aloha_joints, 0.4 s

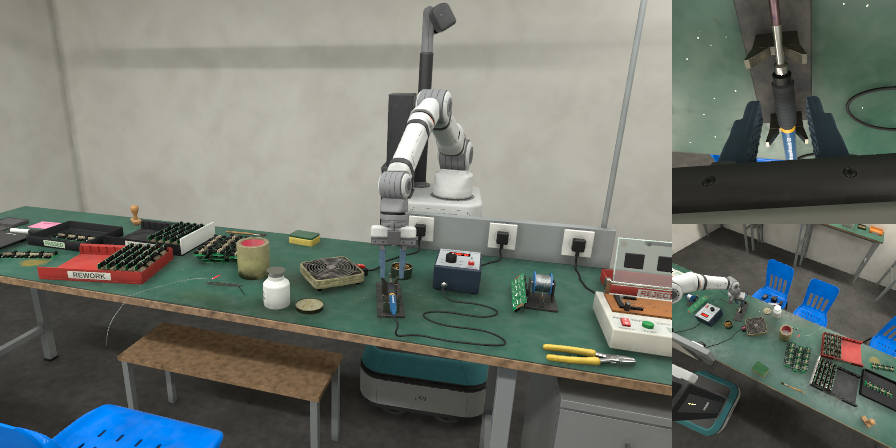R joints 102 56 68 6 44 -26, -77 -712 85, 3 -21 -98, 99 17 0, 36. Torso joints 466. Base. Camera 54 -1851 569, -23 93 -30, 97 24 0
[1.785, 0.976, 1.190, 0.110, 0.777, -0.454, 0.33, 0.466, 0.000, 0.000, 0.000]

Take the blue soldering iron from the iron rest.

[1.782, 1.019, 1.173, 0.114, 0.752, -0.461, 0.33, 0.466, 0.000, 0.000, 0.000]
